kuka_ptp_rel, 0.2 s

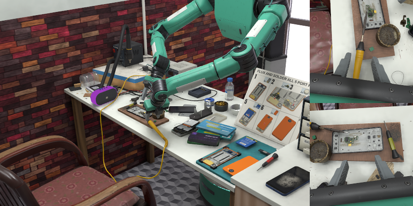R joints 54 30 -85 96 -151 57 55, 629 -55 60, 53 23 -82, 39 -92 -1, 60. L joints 68 29 -91 59 -68 57 -75, 705 153 65, -2 -53 -85, -100 3 1, 46. Torso joints 732. Base. Camera 1414 1669 872, -39 -83 -40, -89 45 -4

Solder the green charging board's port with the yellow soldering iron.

R: PTP_REL {A1 0.03, A2 0.07, A3 0.02, A4 0.08, A5 0.05, A6 0.02, A7 -0.02}
